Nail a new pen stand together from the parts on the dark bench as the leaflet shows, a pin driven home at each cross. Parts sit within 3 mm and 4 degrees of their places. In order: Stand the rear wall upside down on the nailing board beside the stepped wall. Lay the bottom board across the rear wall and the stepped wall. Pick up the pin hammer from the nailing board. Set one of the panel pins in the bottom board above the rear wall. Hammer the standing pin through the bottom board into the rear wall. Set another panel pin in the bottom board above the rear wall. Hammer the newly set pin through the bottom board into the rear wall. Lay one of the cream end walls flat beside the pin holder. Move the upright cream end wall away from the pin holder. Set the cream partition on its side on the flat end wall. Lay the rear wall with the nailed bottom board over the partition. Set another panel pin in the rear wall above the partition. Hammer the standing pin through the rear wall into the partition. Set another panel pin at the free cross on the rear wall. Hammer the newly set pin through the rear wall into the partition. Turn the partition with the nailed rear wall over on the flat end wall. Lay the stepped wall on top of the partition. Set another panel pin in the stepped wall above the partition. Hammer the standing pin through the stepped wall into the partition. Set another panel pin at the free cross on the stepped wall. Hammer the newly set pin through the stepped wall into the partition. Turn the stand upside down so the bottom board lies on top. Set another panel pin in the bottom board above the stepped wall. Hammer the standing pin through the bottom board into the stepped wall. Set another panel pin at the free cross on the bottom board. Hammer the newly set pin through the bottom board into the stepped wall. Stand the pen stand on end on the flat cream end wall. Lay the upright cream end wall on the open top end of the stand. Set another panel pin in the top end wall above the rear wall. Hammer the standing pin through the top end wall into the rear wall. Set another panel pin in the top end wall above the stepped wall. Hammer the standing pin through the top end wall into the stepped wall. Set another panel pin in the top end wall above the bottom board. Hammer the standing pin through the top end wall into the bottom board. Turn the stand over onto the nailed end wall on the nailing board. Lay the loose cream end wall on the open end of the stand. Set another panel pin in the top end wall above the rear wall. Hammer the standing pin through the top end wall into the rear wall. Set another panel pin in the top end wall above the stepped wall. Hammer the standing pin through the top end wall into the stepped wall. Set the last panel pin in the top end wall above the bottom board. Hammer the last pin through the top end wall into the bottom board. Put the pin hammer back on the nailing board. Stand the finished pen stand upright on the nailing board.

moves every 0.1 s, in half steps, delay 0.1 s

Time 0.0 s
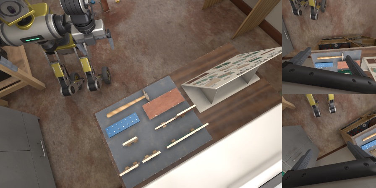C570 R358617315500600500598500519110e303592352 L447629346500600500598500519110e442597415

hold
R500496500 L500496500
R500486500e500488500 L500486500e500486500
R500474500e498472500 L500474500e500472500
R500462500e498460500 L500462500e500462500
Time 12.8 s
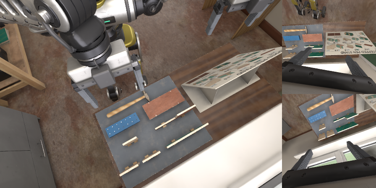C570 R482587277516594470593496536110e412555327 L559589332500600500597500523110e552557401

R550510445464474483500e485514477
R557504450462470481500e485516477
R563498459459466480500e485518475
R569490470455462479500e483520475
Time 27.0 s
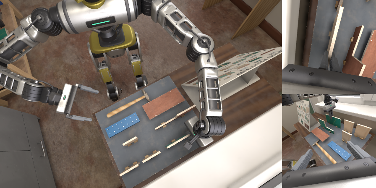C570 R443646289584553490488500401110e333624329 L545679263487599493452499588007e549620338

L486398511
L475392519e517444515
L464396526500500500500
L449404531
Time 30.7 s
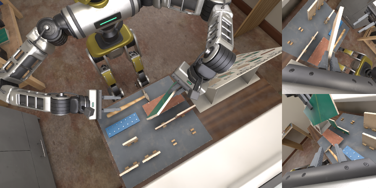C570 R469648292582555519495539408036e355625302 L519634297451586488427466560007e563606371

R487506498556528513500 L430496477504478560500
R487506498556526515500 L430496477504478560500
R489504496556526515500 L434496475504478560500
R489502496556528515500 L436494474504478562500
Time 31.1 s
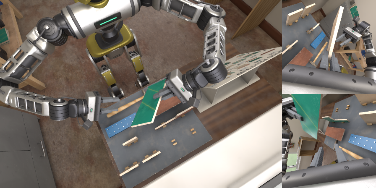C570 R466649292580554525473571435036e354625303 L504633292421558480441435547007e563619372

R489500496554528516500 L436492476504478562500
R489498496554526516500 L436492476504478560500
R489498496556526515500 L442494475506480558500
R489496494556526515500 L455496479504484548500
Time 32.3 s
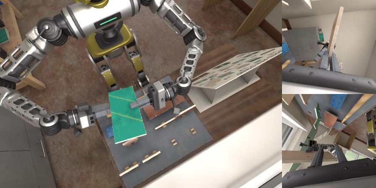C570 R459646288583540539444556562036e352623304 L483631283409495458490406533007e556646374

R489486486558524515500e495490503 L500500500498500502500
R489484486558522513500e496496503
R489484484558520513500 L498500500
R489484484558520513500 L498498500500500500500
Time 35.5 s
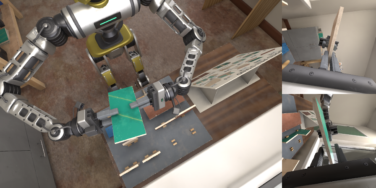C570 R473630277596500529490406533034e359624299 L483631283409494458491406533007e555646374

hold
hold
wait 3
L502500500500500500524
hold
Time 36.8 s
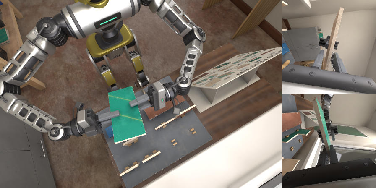C570 R473630277596500529490406534007e359624299 L483631283409494458491406533031e555646374

R487500497 L548506527499502496500
R463500489 L557512538498506490500
R434500479 L535522540491512477500
R409498474 L493532536486522462500
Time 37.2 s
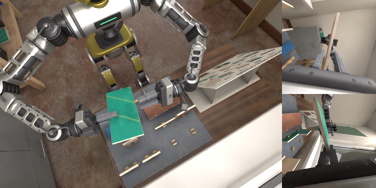C570 R470630276596500529490406533007e357623300 L492632288409497460488407534031e559645380

R394498468502500500500 L466542531484528450500e509454476
R387500468 L466546531483530446500e507450472
R407502476489496498500 L480548531483530444500e503454475
R441506492471490496500 L494550530485528444500
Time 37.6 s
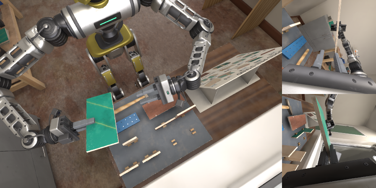C570 R448630269596500528491406533007e348620307 L488641296406524476467419548031e562638377

R481512506454484493500 L508552529485528444500
R512512518443480491500 L522550528487528444500
R529512525439478490500 L536548525488526443500
R531514524438478488500 L549544523490526443500
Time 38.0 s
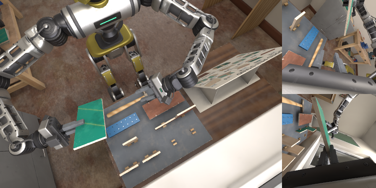C570 R442632270593506537482421558007e349620307 L489651302420559489450443565031e562629373

R529514525440476486500 L563540520492526442500
R529512523442474485500 L573532520492526442500
R527512523442474485500 L586524519494524442500
R525512522444474485500 L597514517496520440500
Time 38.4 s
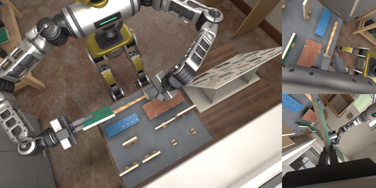C570 R448635275586517548463456582007e354622303 L502660307450587497445471578031e563620372

R522512520444472485500 L597518513498518441540
R522512518443470483500 L587534507499518445540
R520514516445468482500e525496481 L553560498500514457540
R518514517446466484500e527496480 L505582487500506478533
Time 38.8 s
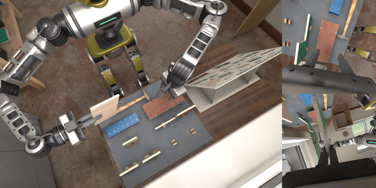C570 R453638279578530556443497582007e359623299 L522665309490600500450495586072e563613372

R517512513448466484500 L476584482501502494500
R515512513449464482500 L474564485
R514510509449464482500 L482538491
R512510510449462482500 L491516498
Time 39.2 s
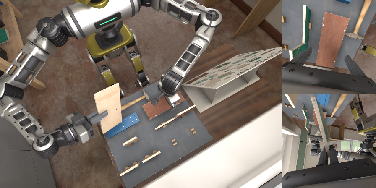C570 R457641282567543560426534558007e364623295 L521681306500600500452500588105e560619367

R512510508452460483500
R509510506452458483500
R509510502452458485500
R506508501454456485500
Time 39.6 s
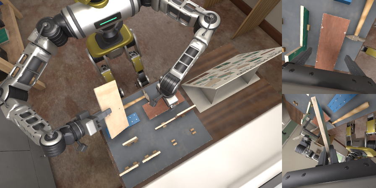C570 R459643284556558559421558517007e370623292 L520683306500600500452500588105e559620366

R506506499456454484500
R505506497456454486500
R505506495457452488500
R503504493459450488500
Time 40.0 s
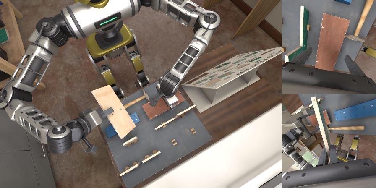C570 R461645284543572554430565470007e376622289 L520683306500600500452500588105e559620366

R502502489461450490500
R502500487460450492500
R499500486460448494500
R499498486462446495500e519482494
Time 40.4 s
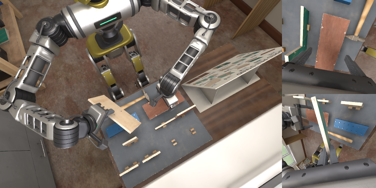C570 R461645282531584544453553430007e382620287 L520683306500600500452500588105e559620366

R498496482465446497500e521480494
R498492480465444499500e523478493
R498490478465444501500e519470494
R495486476468444502500e516464497
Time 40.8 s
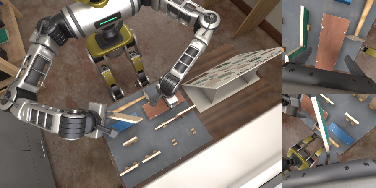C570 R461645278518594529489531406007e387616286 L520683306500600500452500588105e559620366

R495484476469444506500e512454500
R495484475469444508500e514452499 Le499494496
R495482475473448509500e513456502
R496482480479458508500e507464503
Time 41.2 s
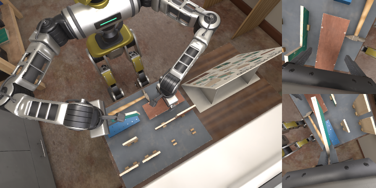C570 R460642273505599511529509405007e390607285 L520683306500600500452500588105e559619366

R497488486487474505500e503476504
Re498490502
R500498498498498500500 L500500500
R500500500
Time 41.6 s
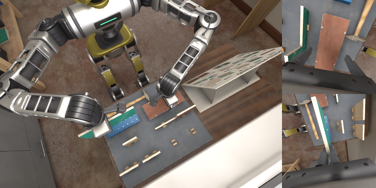C570 R459639270500600500548500412007e391602286 L520683306500600500452500588105e559619366

hold
L500514500
L498536500
L498552500
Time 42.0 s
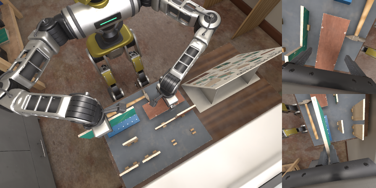C570 R459639270500600500548500412007e391602286 L520684306500600500452500588105e559619366

L498552500
L500536500
L500518500
L500504500
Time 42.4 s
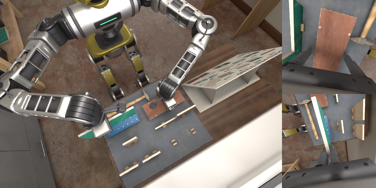C570 R459639270500600500548500412007e391602286 L519694306500600500452500588105e558624365

hold
L500498500500500500460
L500500500500500500460
L500500500500500500460
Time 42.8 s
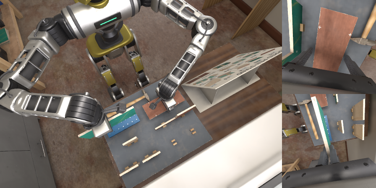C570 R459639270500600500548500412007e391602286 L519694306500600500452500588087e558625365

L500500500500500500490
L500500500500500500490
L500500500500500500490
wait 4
R509508506 L498478502
R521516512 L497456507
R526520515 L492434522
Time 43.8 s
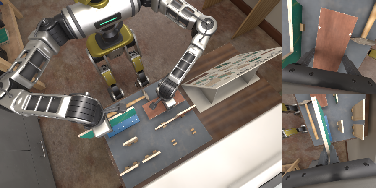C570 R460640270500600500548500412007e392602286 L519693306500600500452500588086e558624365

R527520515 L484424544
R526522515 L479426566
R528522517 L473436579
R527520515 L470444586
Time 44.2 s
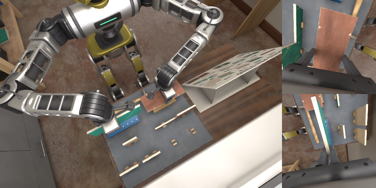C570 R466645274500600500548500412007e396604285 L516678315500600499452500588086e562617370

R527520515 L471448588
R527520515 L473452587e517468533
R527520515 L474458583
R529518514 L479468566
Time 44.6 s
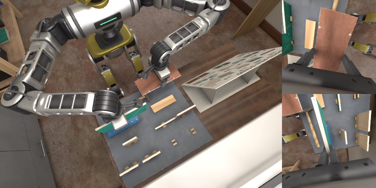C570 R472649277500600500548500412007e401605284 L510667333500600499452501588086e567611378

R531516514 L487478546
R534516516 L495490524
R538518517
R556524525 L498500500
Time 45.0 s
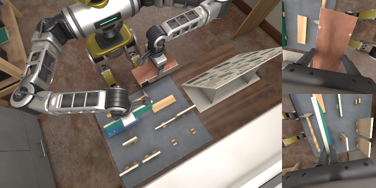C570 R478653280500600500548500412007e407607284 L507662343500600500452500588086e568608382

R576528532
R594534540
R601538543
R602538542
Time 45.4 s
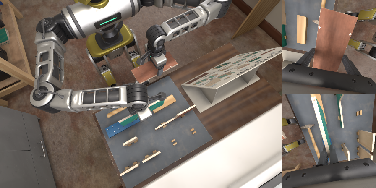C570 R494659287500600500548501412007e422609287 L507662343500600500452500588086e568608381

R601538543
R591550539
R578560533
R549560519
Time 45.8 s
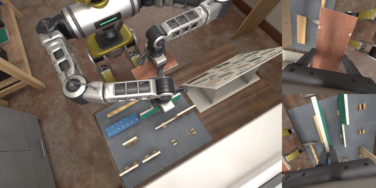C570 R515668296499600500548501412007e443614296 L507662343500600500452500588086e568608381

R520550506
R502530500
hold
hold
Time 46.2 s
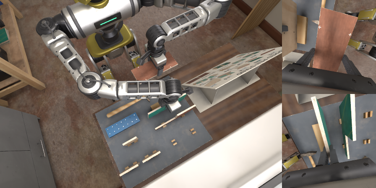C570 R521679298500600500548500412007e449619301 L507662343500600500452500588086e568608381

hold
hold
hold
R500498498
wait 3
R502508502500500502500
R502516502498500502500
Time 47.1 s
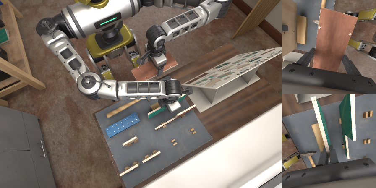C570 R521679298500600500548500412007e449619300 L507662343500600500452500588086e568608381

R502516502498500502500
R500512502
hold
hold
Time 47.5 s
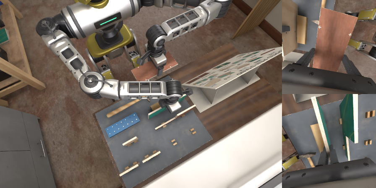C570 R521682298499600499548500412007e450620302 L507662343500600500452500588086e568608381

hold
R500500500500500500500
hold
hold
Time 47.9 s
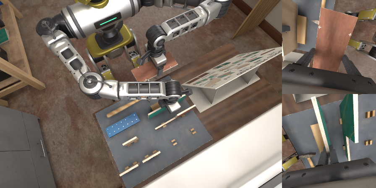C570 R521682298500600500548500412007e450621301 L507662343500600500452500588086e568608381

hold
R500500500500500500524
hold
hold
hold
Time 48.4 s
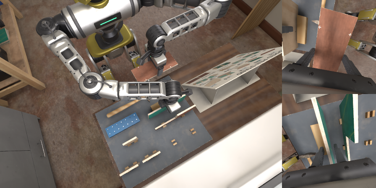C570 R521682298500600500548500412031e450621301 L507662343500600500452500588086e568608381

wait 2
R500498500
R500484502498500502500
R500464502
R498440500500500500500
R493426497
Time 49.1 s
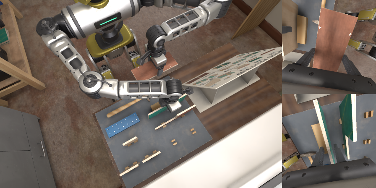C570 R521678298498600499548500412031e450619301 L507662343500600500452500588086e568608381

R465434491
R430456486
R408472480
R406478480500500502500
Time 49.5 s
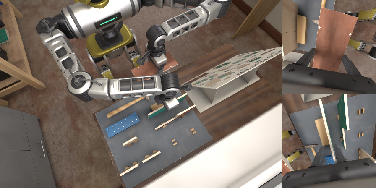C570 R514665297499600499548500412031e442612295 L507662343500600500452500588086e568608381

R422482485
R443488489
R468494494
hold
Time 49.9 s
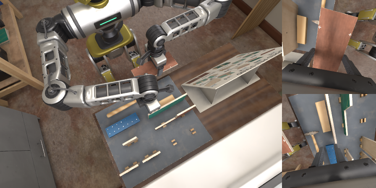C570 R497661293499600499548500412031e426610288 L507662343500600500452500588086e568608381

hold
hold
hold
R500502500
hold
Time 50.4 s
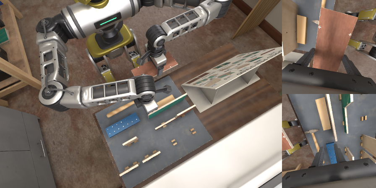C570 R496661293498600499548500412031e425610288 L507662343500600500452500588086e568608381

hold
hold
R475500509
R452502516500504500504
R443506522500522500500
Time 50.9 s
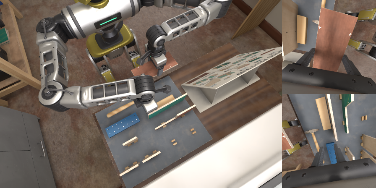C570 R494661294498600499548500412031e424610287 L507662343500600500452500588086e568608381

R449510529500544500500
R463512530498558500500
R475514526498564500500 L502498498
R480514524500566500500 L510498478
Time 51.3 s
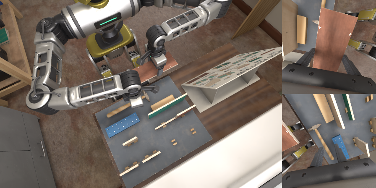C570 R484663299499600499522499403035e414611285 L507662343500600500452500588086e568608381

R483514526500568498500 L521496453
R483512526500568498500 L534496428
R480512524500568500500 L543494410
R480512524500566500500 L549494398
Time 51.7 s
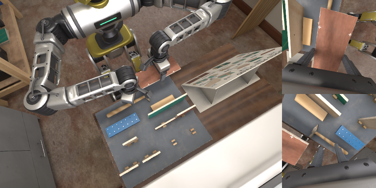C570 R480666305499600499473499404035e411613284 L511661334500600500452499588086e567609379

R479512527500566498500 L548494394
R479510527500568498500 L546500395
R479510527502566500500 L544508395
R484508522502554500500 L535528399
